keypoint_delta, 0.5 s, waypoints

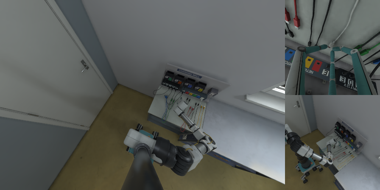R 489 1146 448, 31 82 48, -84 0 54, 14, tips 0 -27 199, 6 3 199, -6 4 199. Base. Camera 1943, 0 91 42, 100 1 0

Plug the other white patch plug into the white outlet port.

R497524505503500495513500493t500500500i500500500m500500500 B500500500
